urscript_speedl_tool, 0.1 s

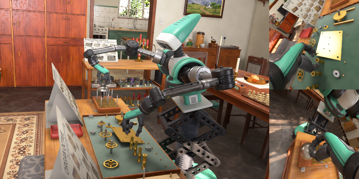R -180 465 1735, 0 100 1, 100 0 -8, 20, tips 15 28 124, 24 62 126, 6 64 126, -10 40 66, -22 39 60. L 29 506 1074, -1 100 0, 88 1 -47, 31, tips 15 -24 124, 23 -70 125, 6 -70 125, -10 -40 66, -21 -39 60. Base. Camera 595, 2 27 96, 100 -8 0

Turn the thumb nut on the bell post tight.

speedl(in_tool([-0.001, -0.005, 0.003, 0.00, 0.02, 1.95]), a=5) # right
rq_move(249) # right
set_thumb([0.005, 0.041, -0.015]) # right
set_index([-0.003, -0.023, -0.010]) # right
set_middle([0.001, -0.024, -0.009]) # right
set_ring([0.000, 0.000, -0.010]) # right
set_little([0.000, 0.000, 0.000]) # right
speedl(in_tool([0.000, 0.000, 0.000, 0.00, 0.00, 0.00]), a=5) # left
rq_move(172) # left
set_thumb([0.000, 0.000, 0.000]) # left
set_index([0.000, 0.000, 0.000]) # left
set_middle([0.000, 0.000, 0.000]) # left
set_ring([0.000, 0.000, 0.000]) # left
set_little([0.000, 0.000, 0.000]) # left
set_base([0.000, 0.000, 0.00])
